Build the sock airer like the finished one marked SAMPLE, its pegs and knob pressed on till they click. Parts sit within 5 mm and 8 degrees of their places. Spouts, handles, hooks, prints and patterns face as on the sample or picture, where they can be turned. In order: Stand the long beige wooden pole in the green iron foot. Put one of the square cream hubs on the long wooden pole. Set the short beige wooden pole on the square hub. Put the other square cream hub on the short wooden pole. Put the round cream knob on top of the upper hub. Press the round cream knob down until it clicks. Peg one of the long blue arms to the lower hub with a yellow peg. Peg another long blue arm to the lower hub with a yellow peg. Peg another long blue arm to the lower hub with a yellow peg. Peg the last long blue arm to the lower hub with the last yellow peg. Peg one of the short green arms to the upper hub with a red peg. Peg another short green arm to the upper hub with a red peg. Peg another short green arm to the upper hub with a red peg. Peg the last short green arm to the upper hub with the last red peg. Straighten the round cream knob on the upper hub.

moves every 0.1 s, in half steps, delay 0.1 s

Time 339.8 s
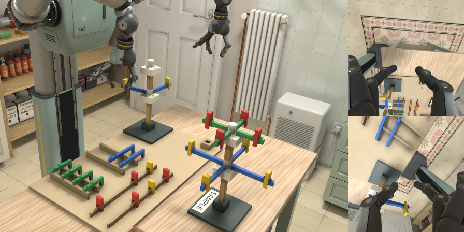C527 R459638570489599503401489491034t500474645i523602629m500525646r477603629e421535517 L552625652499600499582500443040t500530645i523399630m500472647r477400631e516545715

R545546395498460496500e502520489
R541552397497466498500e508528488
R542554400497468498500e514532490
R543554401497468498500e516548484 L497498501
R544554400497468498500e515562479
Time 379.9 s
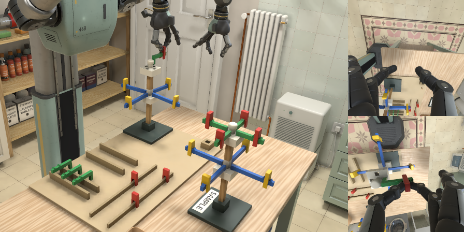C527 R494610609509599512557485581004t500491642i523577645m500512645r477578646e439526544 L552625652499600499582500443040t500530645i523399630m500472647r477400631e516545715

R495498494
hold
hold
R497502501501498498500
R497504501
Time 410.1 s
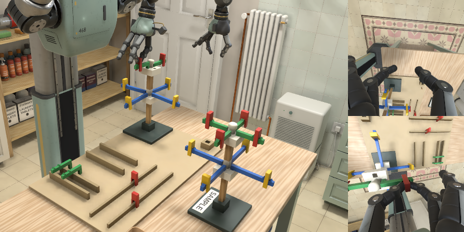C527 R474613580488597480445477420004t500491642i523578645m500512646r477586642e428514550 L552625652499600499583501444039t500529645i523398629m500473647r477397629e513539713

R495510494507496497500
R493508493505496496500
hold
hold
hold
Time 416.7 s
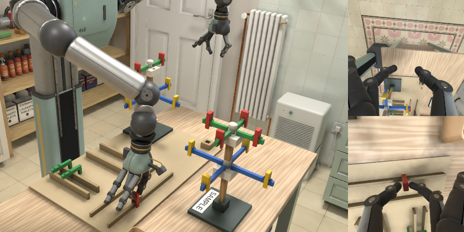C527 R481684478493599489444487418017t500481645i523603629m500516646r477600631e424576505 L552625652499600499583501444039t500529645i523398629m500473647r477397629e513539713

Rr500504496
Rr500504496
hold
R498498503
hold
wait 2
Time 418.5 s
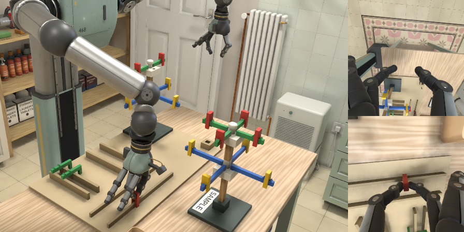C527 R481684478493599489444487418005t500488644i523596635m500510646r477599632e424576505 L552625652499600499583501444039t500529645i523398629m500473647r477397629e513539713

R497472501i500496503m500447447r500494505
R477462509t500538471i500497502r500494505
R440466524m500446446r500493505
R411470538501502498500
R397472544
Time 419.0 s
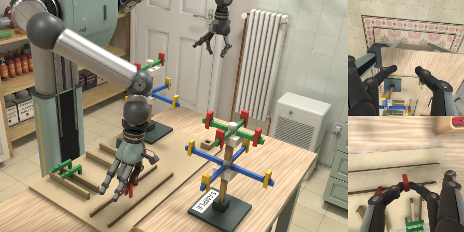C527 R473677482493599489444487418004t500489643i523588641m500511646r477591639e416571501 L553626652499600499583501444039t500529645i523398629m500473647r477397629e513539713

R394470546i500501499r500498501e409472474
R395470547502502501500
R394470549r500497501
R395472547502502501500r500496502
R394478549r500495502
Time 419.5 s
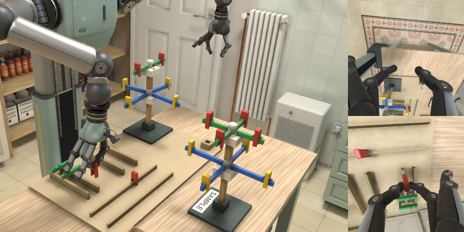C527 R445669494494599489443488419004t500489643i523584643m500511646r477586641e388564494 L552625652499600499583501444039t500529645i523398629m500473647r477397629e513539713

R391484549502502501500r500494503
R395498547e407516505
R401512546r500495502e418520510
R422522536
R450528524502502501500
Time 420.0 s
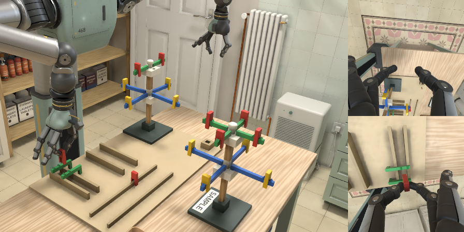C527 R416669507494599490442488420004t500489643i523584643m500511646r477578645e357569495 L552625652499600499583501444039t500529645i523398629m500473647r477397629e513539713

R475524512
hold
R497502501
hold
hold
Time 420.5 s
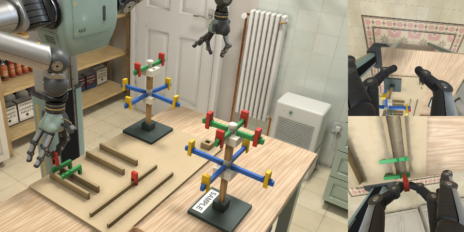C527 R413673509494599491441489420004t500489643i523584643m500511646r477577645e355572495 L552625652499600499583501444039t500529645i523398629m500473647r477397629e513539713

R501504503497498501500
R502508504496498502500
R502510504
R501512503
R499518502
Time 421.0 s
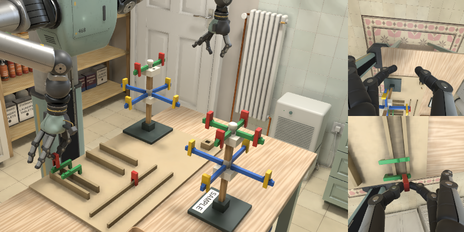C527 R413675509493599489442487420004t500489643i523584643m500511646r477577645e358571495 L552625652499600499583501444039t500529645i523398629m500473647r477397629e513539713

R497520501
R497522501
R497524501
R497524501e507514497
R497524501t500537473e504520498
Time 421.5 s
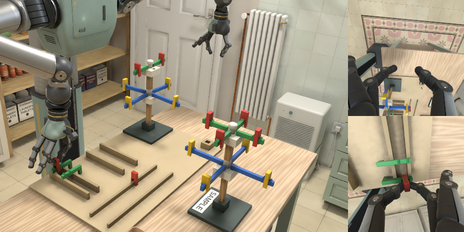C527 R414679509493599488442486420004t500490643i523584643m500512646r477577645e360573494 L552625652499600499583501444039t500529645i523398629m500473647r477397629e513539713

R496528499t500537472m500445447e507522497
R495526497e504518498
R494522498
hold
hold
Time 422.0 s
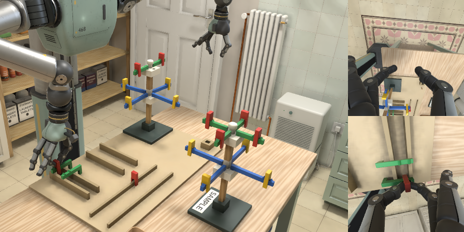C527 R414682509493599488442486420004t500491641i523584643m500513645r477577645e360576494 L552625653499600499583500444039t500529645i523398629m500473647r477397629e513539713

hold
R493504495
R493488495
R494466498
R498440503500502500500
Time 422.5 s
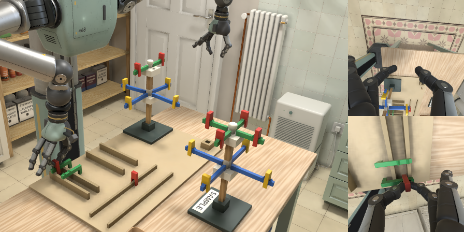C527 R413678508492599489442486420004t500491642i523584643m500513646r477577645e358575494 L552625651499600500583501444039t500529645i523398629m500473647r477397629e513539713

R506420519498512499500
R515408532501522498500e516458501
R521406534501524498500e528436502
R519406532500526500500e530420506
R518400534500528500500e528412512
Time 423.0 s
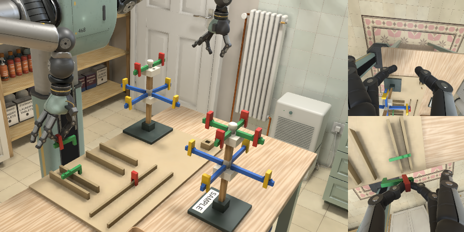C527 R417655516492599490428488432004t500491642i523584643m500513646r477577645e360562495 L552625652499600499583501444039t500529645i523398629m500473647r477397629e513539713

R519390540501530498500e524408521
R521386543503532499500e521408526
R523382545503534499500e518408534
R524384543501534498500e515414539
R526384544501532498500e514418543
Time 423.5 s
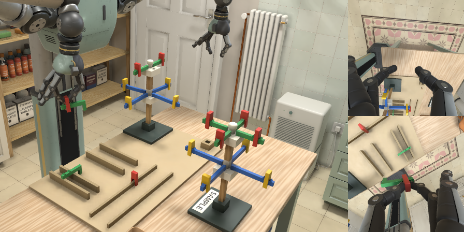C527 R423627526492599493412489453004t500491642i523584643m500513646r477577645e363542501 L552625652499600499583501444039t500529645i523398629m500473647r477397629e513539713

R529388549503532499500e517412553
R534394560503536499500e523410562
R543410575503538499500e539426556
R551434588502536501500e561444546
R559460598502536501500e575456539
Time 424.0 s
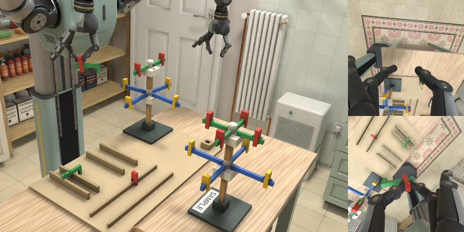C527 R432600542490599497402490485004t500491642i523584643m500513646r477577645e368519516 L552625652499600499583501444039t500529645i523398629m500473647r477397629e513539713

R563482606503534499500e586468534
R564494609503532499500e593476534
R564500612503532499500e599484536
R563502610503532499500e601492540
R563500610503532499500e599496546
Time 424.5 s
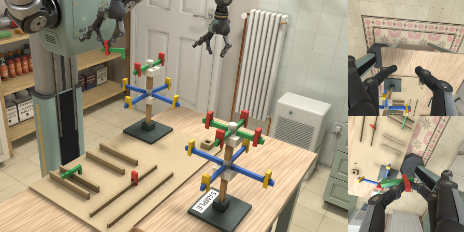C527 R451596574489599501402489519004t500491642i523584643m500513646r477577645e397509530 L552625652499600499583501444039t500529645i523398629m500473647r477397629e513539713

R563502610503534499500e600502552
R564508612503534499500e599508558
R554524595503534499500
R541550571502534501500
R526562544502528501500
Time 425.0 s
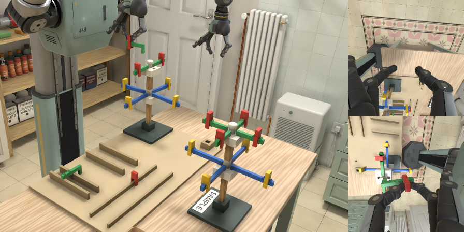C527 R467601601487599505414487549004t500491642i523584643m500513646r477577645e422513543 L552625652499600499583501444039t500529645i523398629m500473647r477397629e513539713

R509556518501516498500
R498540503
hold
R496502499
hold
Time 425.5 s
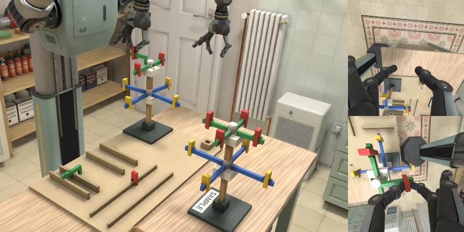C527 R468610603488599506418487555004t500491642i523584643m500513646r477577645e428517543 L552625652499600499583501444039t500529645i523398629m500473647r477397629e513539713

hold
hold
hold
R498500496
hold
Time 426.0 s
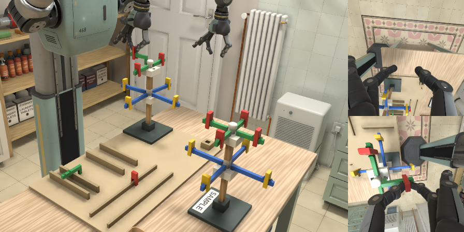C527 R469610603488599506418487555004t500491642i523584643m500513646r477577645e428518542 L552625652499600499583501444039t500529645i523398629m500473647r477397629e513539713

hold
hold
R496500499505500503500
R497502498508500506500
R497504498
R497504498502500501500
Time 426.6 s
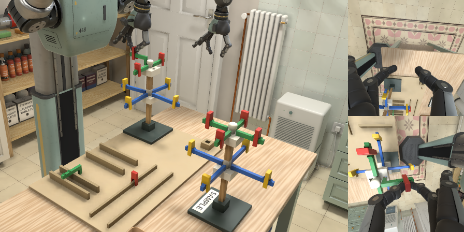C527 R468611603486599509418483555004t500491642i523584643m500513646r477577645e428519541 L552625652499600499583501444039t500529645i523398629m500473647r477397629e513539713

R496504499
R496504502
R497506501
R497508498
hold
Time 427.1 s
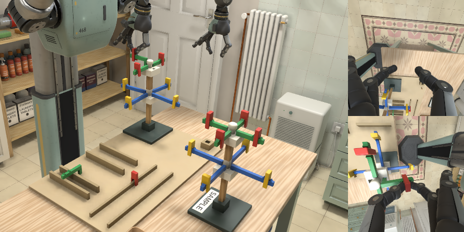C527 R469612603485598510418482555004t500491642i523584643m500513646r477577645e429520540 L552625652499600499583501444039t500529645i523398629m500473647r477397629e513539713

hold
Rt500535474m500444445
hold
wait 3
R496500499
hold
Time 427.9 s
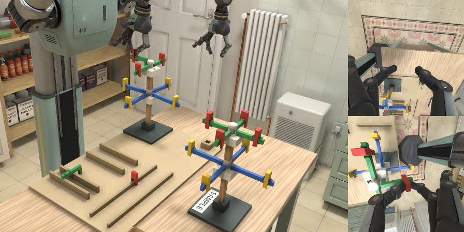C527 R468613603485598510418482555004t500492641i523584643m500513646r477577645e429520540 L552625652499600499583501444039t500529645i523398629m500473647r477397629e513539713

hold
R498498499502500504500 L490494490498490503500t500502500m500498500
R498496499503500507500 L480490479498476511500t500505500m500495500
R499496497504500508500 L470484465498458518500t500509500m500491500
R501496496504500505500 L462478452498444525500t500511500m500489500
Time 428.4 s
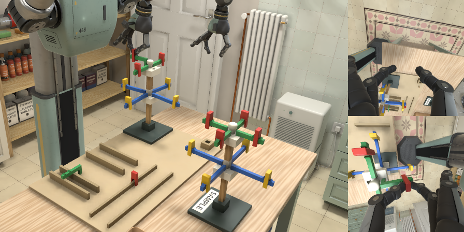C527 R469613603481598512419478554004t500492641i523584643m500513646r477577645e430521540 L549624648491600497591507460047t500533645i523398629m500468647r477397629e514539710

R499498497503500502500 L457474446500436529500t500512500m500489500
L452474443505432532500m500492500
L452474443508430534500e515500460
R496498499 L452474443511432537500e511494462
L453476444513436538500e510494463
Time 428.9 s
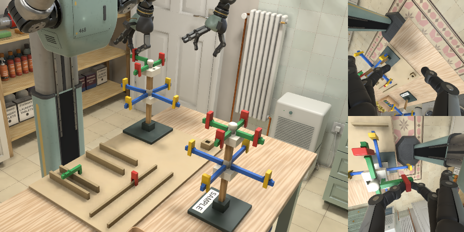C527 R469612603480597513419476554004t500492641i523584643m500513646r477577645e430521539 L537617633466593489591536521069t500544645i523398629m500458647r477397629e518538702

L453476444517436538500e514506466
L453476444522438539500e513508467
L452476443525438541500e514510469
L452476443527440542500e518520471
L452476443530444545500e517524475
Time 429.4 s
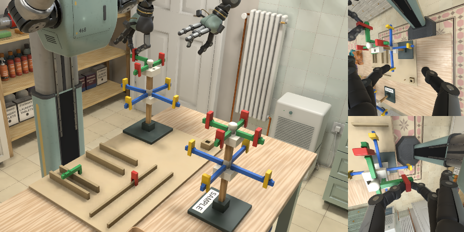C527 R469612602480597513419476554004t500492641i523584643m500513646r477577645e430521539 L524610617442579480545552573069t500544645i523398629m500457647r477397629e521541694

L453476444533448544500e520530475
L453476444537450545500e525544478
L452478443541452547500e526556479
L452478443541456547500
L449480443542460545500
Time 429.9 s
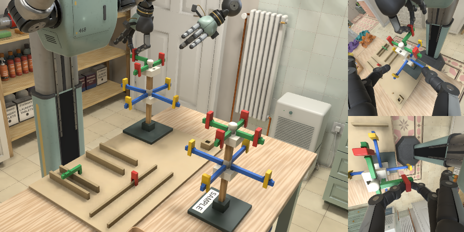C527 R469612603480597513419476554004t500492641i523584643m500513646r477577645e430521540 L511604601422557474488527596069t500544645i523398629m500457647r477397629e527553688

L446486448541466543500
L440502457529476529500
L436516466514488515500
L438524477504496505500
L442526482501498503500
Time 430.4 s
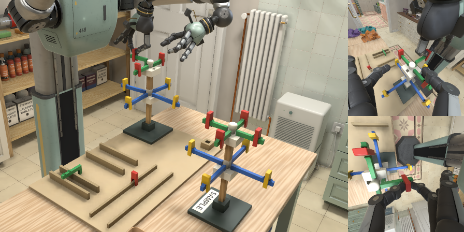C527 R469612603480597513419476554004t500492641i523584643m500513646r477577645e430521539 L496605591416545471468500595069t500544645i523398629m500457647r477397629e531571687

L452522485
L461518486
L465516488
L468514490
L471512492
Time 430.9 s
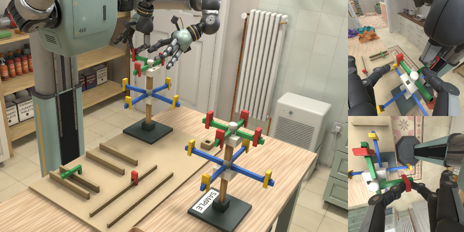C527 R469612602480597513419476554004t500492641i523584643m500513646r477577645e430521540 L486611587415545471467500595069t500544645i523398629m500457647r477397629e531579686

Rm500444444 L474510492
L482506495
hold
hold
hold
hold
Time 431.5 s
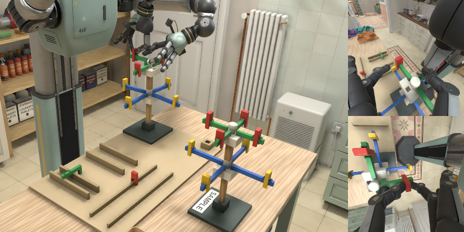C527 R469612603480597513419476554004t500492641i523584643m500513646r477577645e430521540 L483612586415545471467500594069t500544645i523398629m500457647r477397629e531580686

hold
L498500499
hold
hold
L496500499
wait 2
L494502501
L496508502
